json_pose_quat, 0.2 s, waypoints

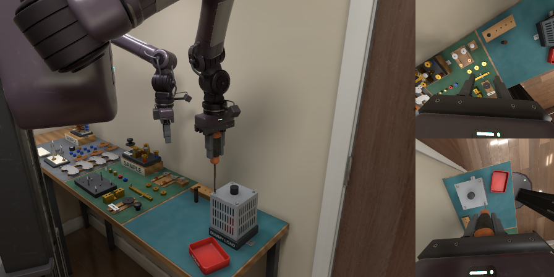R 398 41 294, 0 0 -100, -94 -34 0, 29. L 316 341 247, 0 0 -100, -9 -100 0, 44. Base. Camera 116 -721 647, 30 88 -36, 94 -33 -1
{"right": {"position": [0.398, 0.041, 0.294], "rotation": [0.000, 0.819, -0.573, 0.003], "gripper": 0.029}, "left": {"position": [0.316, 0.341, 0.247], "rotation": [0.001, -0.999, 0.044, -0.001], "gripper": 0.044}, "base": [0.000, 0.000, 0.000]}

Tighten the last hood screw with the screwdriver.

{"right": {"position": [0.399, 0.041, 0.292], "rotation": [-0.002, 0.680, -0.733, -0.001], "gripper": 0.000}, "left": {"position": [0.316, 0.342, 0.247]}}
